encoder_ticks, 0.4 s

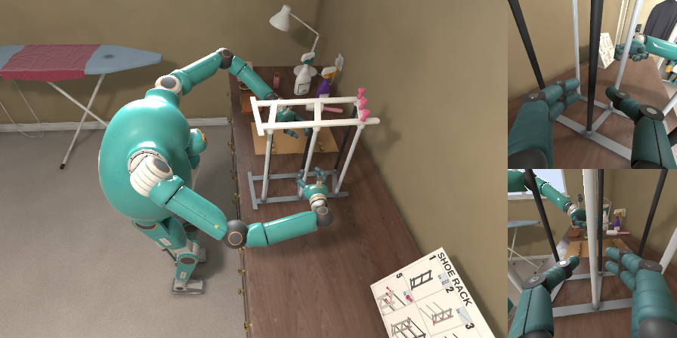R joints 59 36 -16 57 123 -80 12, 595 -111 229, 4 99 -12, 100 -4 1, 37, tips 0 -28 145, 12 27 147, -12 27 147. L joints 94 69 -105 89 -134 -33 -45, 605 129 229, 46 -87 -16, -89 -46 0, 38, tips 0 28 145, 12 -26 146, -12 -27 147. Torso joints 472. Base. Camera 270 -914 1105, 9 69 -72, 100 -8 4
2724,2460,1864,2699,3448,1139,2181,37,0,-28,145,12,27,147,-12,27,147,3114,2832,852,3061,519,1670,1541,38,0,28,145,12,-26,146,-12,-27,147,472,0,0,2048

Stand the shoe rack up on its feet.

2727,2420,1850,2707,3424,1177,2183,38,0,-28,145,12,27,147,-12,27,147,3107,2760,873,3009,535,1695,1536,38,0,29,145,12,-27,146,-12,-27,147,472,0,0,2048
